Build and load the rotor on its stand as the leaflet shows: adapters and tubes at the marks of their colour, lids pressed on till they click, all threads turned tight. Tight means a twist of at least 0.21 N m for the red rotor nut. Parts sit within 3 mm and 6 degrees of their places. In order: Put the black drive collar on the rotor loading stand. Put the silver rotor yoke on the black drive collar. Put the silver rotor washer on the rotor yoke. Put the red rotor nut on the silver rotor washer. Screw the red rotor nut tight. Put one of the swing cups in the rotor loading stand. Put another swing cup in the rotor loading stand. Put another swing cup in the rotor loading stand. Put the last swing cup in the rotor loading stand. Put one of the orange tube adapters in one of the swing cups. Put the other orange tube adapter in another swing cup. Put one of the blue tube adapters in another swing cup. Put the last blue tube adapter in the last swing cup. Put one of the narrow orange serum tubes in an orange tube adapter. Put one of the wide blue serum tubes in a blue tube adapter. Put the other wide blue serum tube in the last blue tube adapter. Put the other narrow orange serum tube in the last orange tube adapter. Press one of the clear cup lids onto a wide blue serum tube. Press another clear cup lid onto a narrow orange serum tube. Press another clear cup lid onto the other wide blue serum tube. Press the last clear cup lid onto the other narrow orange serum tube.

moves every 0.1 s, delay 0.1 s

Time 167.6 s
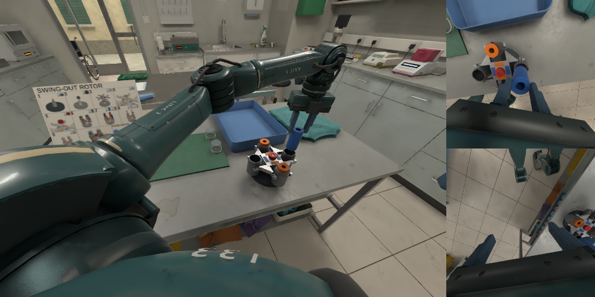C541 R584541271501600500418501557110e613498203 L561571356500600500599500488037e491527331 E535541

hold
L500508500
L500516499501500500500
L500522499
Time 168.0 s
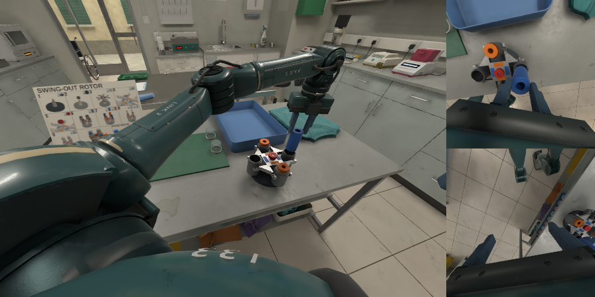C541 R584541271501600500418501557110e613498203 L561574356500600500599500488037e491528331 E535541

L499522500
L500522500
L500523500
L500523500
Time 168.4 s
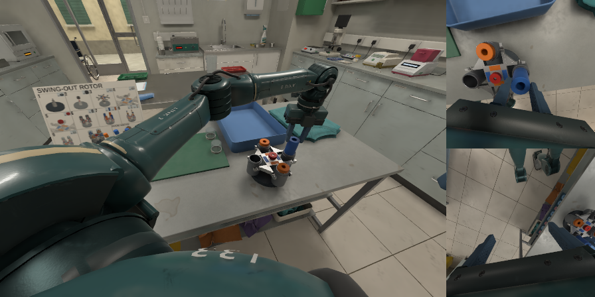C541 R584541271501600500418501557110e613498203 L561582356500600500599501488037e490533332 E535541

L499523500
L500521500
L500518499
L500510499
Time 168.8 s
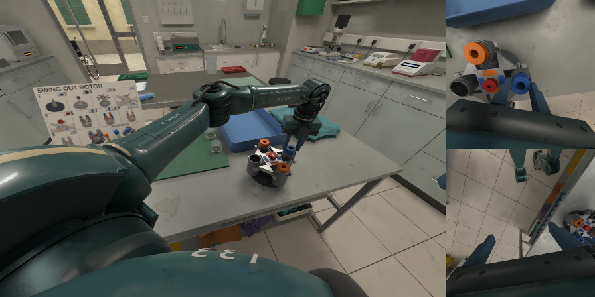C541 R584541271501600500418501557110e613498203 L561592356500600500599501488037e489537333 E535541

hold
hold
L500501500500500500512
hold
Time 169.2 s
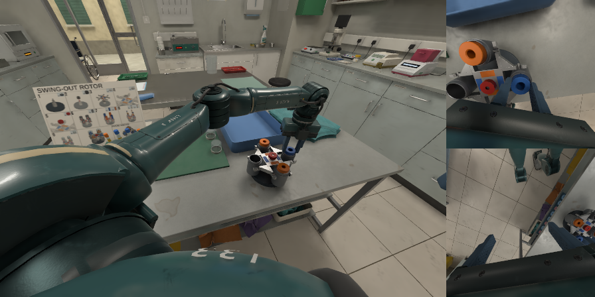C541 R584541271501600500418501557110e613498203 L561595356500600501599500488039e489539333 E535541

hold
hold
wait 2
L499490500
L495480500
